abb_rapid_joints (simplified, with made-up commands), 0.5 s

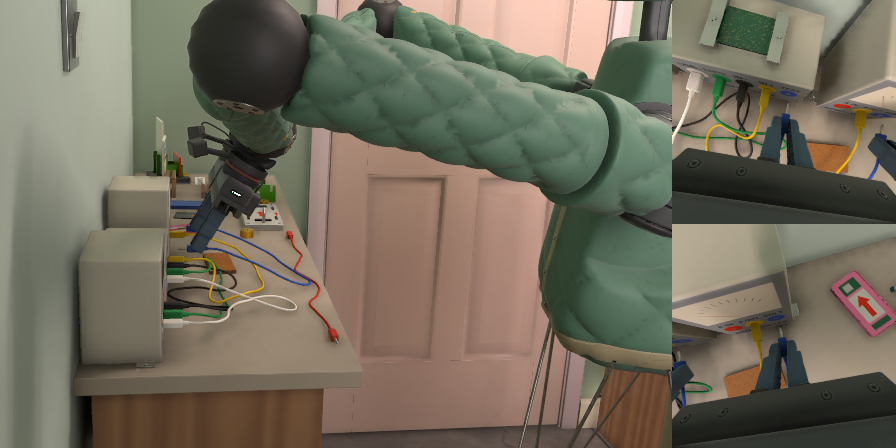R joints 112 39 -117 119 -112 58 -108, 759 -83 57, 48 14 -86, 28 -96 0, 9. L joints 109 31 -112 120 -112 81 -71, 717 52 63, 47 15 -87, 30 -96 -1, 9. Torso joints 468. Camera 356 1297 448, 11 -96 -26, -99 -13 5
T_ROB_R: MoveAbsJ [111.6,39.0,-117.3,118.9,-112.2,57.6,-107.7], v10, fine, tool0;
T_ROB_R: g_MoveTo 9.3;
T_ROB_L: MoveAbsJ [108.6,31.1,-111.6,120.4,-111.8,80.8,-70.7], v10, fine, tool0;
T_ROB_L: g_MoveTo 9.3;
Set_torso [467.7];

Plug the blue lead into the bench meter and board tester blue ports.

T_ROB_R: MoveAbsJ [111.2,38.8,-117.2,118.2,-112.0,56.9,-109.0], v20, fine, tool0;
T_ROB_R: g_MoveTo 0.0;
T_ROB_L: MoveAbsJ [108.0,31.2,-111.9,119.9,-112.6,80.1,-71.1], v20, fine, tool0;
T_ROB_L: g_MoveTo 0.0;
